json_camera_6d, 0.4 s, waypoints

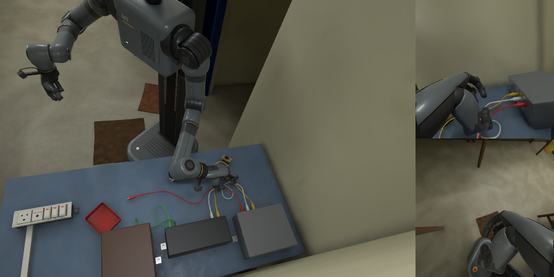R -644 -166 1047, 26 81 52, -68 -23 70, 6, tips 17 30 108, 25 62 109, 6 44 75, -13 40 67. L 85 200 1018, 39 71 59, -85 53 -7, 10, tips 17 -27 108, 26 -65 109, 6 -43 75, -13 -40 67. Base. Camera 1049, 15 -53 -83
{"right": {"position": [-0.644, -0.166, 1.047], "rotation": [-0.687, 0.537, -0.490, -0.677, -0.228, 0.699], "gripper": 0.006, "thumb": [0.017, 0.030, 0.108], "index": [0.025, 0.062, 0.109], "middle": [0.006, 0.044, 0.075], "ring": [-0.013, 0.040, 0.067]}, "left": {"position": [0.085, 0.200, 1.018], "rotation": [0.357, 0.471, -0.807, -0.847, 0.527, -0.067], "gripper": 0.010, "thumb": [0.017, -0.027, 0.108], "index": [0.026, -0.065, 0.109], "middle": [0.006, -0.043, 0.075], "ring": [-0.013, -0.040, 0.067]}, "base": [0.000, 0.000, 0.000]}

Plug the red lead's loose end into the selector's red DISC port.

{"right": {"position": [-0.644, -0.166, 1.047], "rotation": [-0.687, 0.537, -0.490, -0.677, -0.228, 0.699], "gripper": 0.006, "thumb": [0.017, 0.030, 0.108], "index": [0.025, 0.062, 0.109], "middle": [0.006, 0.043, 0.075], "ring": [-0.013, 0.040, 0.066]}, "left": {"position": [-0.015, 0.183, 0.979], "rotation": [0.069, 0.525, -0.848, -0.993, 0.121, -0.006], "gripper": 0.011, "thumb": [0.017, -0.027, 0.108], "index": [0.025, -0.065, 0.109], "middle": [0.006, -0.043, 0.075], "ring": [-0.013, -0.040, 0.067]}, "base": [0.000, 0.000, -0.001]}
